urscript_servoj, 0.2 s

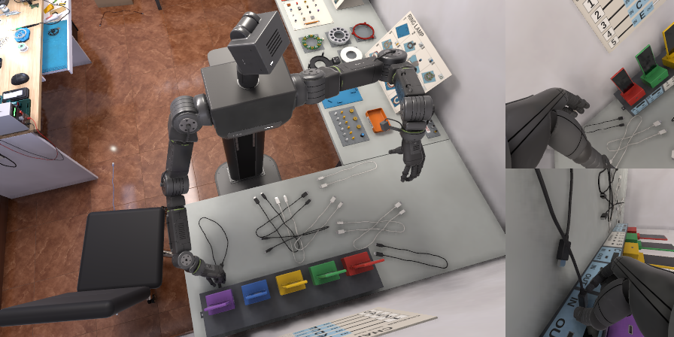R joints 17 25 -9 59 84 -53 -142, 566 -273 823, 71 2 -70, -6 100 -3, 15, tips 14 21 104, 13 60 105, 5 36 58, -9 35 50, -19 34 45. L joints -59 78 85 127 85 -81 26, 388 407 1245, 0 0 -100, -100 0 0, 81, tips 13 10 103, 18 -89 104, 3 -90 105, -11 -90 102, -24 -88 86. Torso joints 858. Base. Camera 618 -130 2103, -37 9 -93, 26 97 -1
servoj([0.3002, 0.4279, -0.1590, 1.0277, 1.4579, -0.9194, -2.4868]) # right
rq_move(209) # right
set_thumb([0.014, 0.021, 0.104]) # right
set_index([0.013, 0.060, 0.105]) # right
set_middle([0.005, 0.036, 0.058]) # right
set_ring([-0.009, 0.035, 0.050]) # right
set_little([-0.019, 0.034, 0.045]) # right
servoj([-1.0245, 1.3687, 1.4823, 2.2113, 1.4766, -1.4097, 0.4453]) # left
rq_move(0) # left
set_thumb([0.013, 0.010, 0.103]) # left
set_index([0.018, -0.089, 0.104]) # left
set_middle([0.003, -0.090, 0.105]) # left
set_ring([-0.011, -0.090, 0.102]) # left
set_little([-0.024, -0.088, 0.086]) # left
set_torso([0.858])
set_base([0.000, 0.000, 0.0000])

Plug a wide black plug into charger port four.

rq_move(206) # right
set_thumb([0.014, 0.020, 0.104]) # right
set_index([0.013, 0.059, 0.105]) # right
set_middle([0.005, 0.036, 0.061]) # right
set_ring([-0.009, 0.034, 0.054]) # right
set_little([-0.018, 0.033, 0.049]) # right
